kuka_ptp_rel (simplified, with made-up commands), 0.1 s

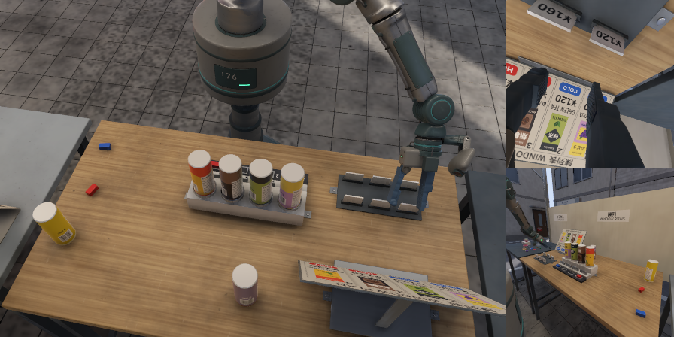R joints -54 65 67 118 -35 -83, 607 571 105, 66 5 -75, -9 100 -2, 59. Torso joints 313. Base. Camera 1201 236 1017, -57 -10 -81, -16 99 -1

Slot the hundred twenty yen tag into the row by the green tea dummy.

PTP_REL {A1 -1.33, A2 1.69, A3 -2.25, A4 0.98, A5 -2.20, A6 1.55}
